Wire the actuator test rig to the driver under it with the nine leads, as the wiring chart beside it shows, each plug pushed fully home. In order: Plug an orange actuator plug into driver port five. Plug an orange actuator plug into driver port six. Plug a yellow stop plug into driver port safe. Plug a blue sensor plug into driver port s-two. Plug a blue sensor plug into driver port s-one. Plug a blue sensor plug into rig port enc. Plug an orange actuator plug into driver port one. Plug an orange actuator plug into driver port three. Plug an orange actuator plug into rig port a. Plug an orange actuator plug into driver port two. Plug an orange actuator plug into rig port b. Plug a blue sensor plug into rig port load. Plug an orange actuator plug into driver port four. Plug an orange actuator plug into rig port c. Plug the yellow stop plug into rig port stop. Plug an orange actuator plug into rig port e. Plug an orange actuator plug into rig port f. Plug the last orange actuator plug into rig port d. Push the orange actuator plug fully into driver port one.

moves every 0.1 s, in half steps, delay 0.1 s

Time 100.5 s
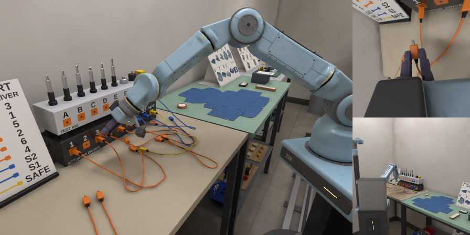C525 R444585406428566477522553582015e550511429

R439476496477526503500
R437474498477526503500
R439478504483520502500
R448488513489510502500
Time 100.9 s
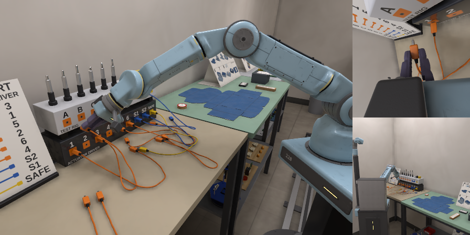C525 R430580405423560480536567565015e545519420

R464494514495504503500
R484500509500502502500
R498498501
hold
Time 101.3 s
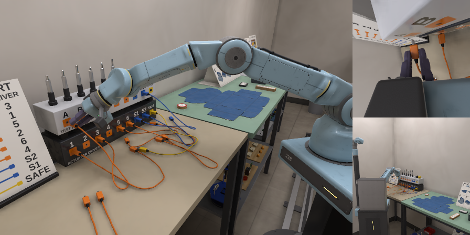C525 R422578407421558481538571560015e541527417

hold
hold
R495500503
R490500508500500498500
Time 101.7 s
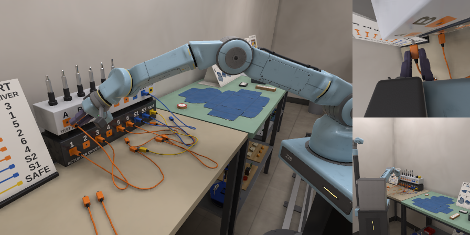C525 R422578407421558482538571560015e541527416

R490502508
R488500506
R488498509
R485498511
